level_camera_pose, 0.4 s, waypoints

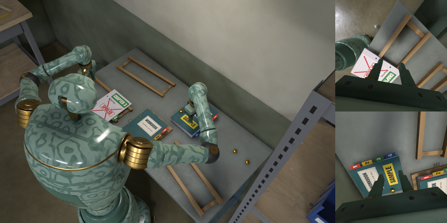R 145 1224 853, 1 100 -1, -76 0 -65, 40. L -422 1212 1093, 1 100 0, 37 0 93, 44. Base. Camera 1353, 1 81 59, 100 -1 0
R536806463501600499424500435040 L394803523501600500537500593044 B500500500

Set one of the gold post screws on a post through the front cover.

R557809450501600499400501490040
